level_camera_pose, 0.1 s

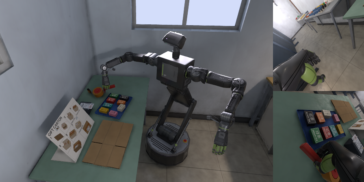R -326 1094 1676, -11 94 32, 27 34 -90, 16, tips 16 32 123, 20 63 126, 4 62 125, -12 60 121, -28 60 109. L 506 1018 800, 0 100 -1, 47 1 88, 46, tips 15 -16 124, 21 -78 125, 4 -78 125, -13 -77 121, -27 -79 109. Base. Camera 1177, -1 57 82, 100 1 0
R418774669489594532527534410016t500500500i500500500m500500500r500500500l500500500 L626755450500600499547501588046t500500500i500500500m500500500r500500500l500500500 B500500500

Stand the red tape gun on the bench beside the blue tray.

R423770669501593536515536408001t505541478i500473488m501489495r501493497 L627755450500600499547501588046i500500499l500501499
